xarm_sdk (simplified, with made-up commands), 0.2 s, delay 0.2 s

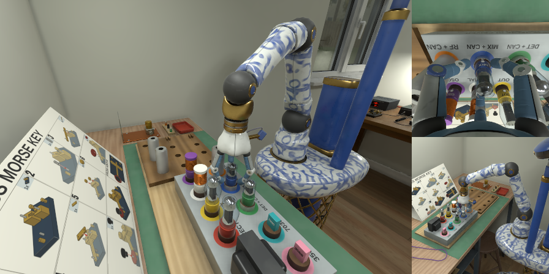R 466 163 100, 0 -1 -100, 47 88 -1, 43, tips 0 -29 146, 26 15 147, -26 15 147. Base. Camera 704 531 434, -36 -83 -44, -92 39 1
arm.set_servo_cartesian([466.0, 163.3, 100.1, -179.5, 0.2, 151.8])
arm.set_gripper_position(260)
arm.move_thumb(0.0, -29.2, 146.5)
arm.move_index(26.1, 14.8, 146.7)
arm.move_middle(-25.9, 15.0, 146.6)
base.move(0.0, 0.0, 0.0)

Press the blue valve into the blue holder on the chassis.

arm.set_servo_cartesian([466.5, 166.8, 100.5, -179.5, 0.2, 151.8])
arm.move_thumb(0.0, -29.6, 146.6)
arm.move_index(26.3, 15.4, 146.5)
arm.move_middle(-25.8, 15.0, 146.8)
